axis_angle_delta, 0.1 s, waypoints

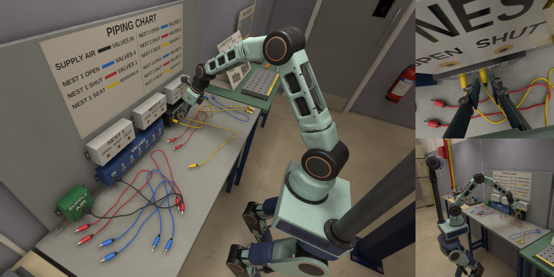R 645 -181 60, 38 1 -92, 0 -100 -1, 25. Base. Camera 205 568 696, 27 -69 -67, -90 -43 8

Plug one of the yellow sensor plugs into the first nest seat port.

position: -0.3 0.1 0.6; rotation: -0.88 -0.08 0.46 0.6
base: 0.0 0.0 0.0
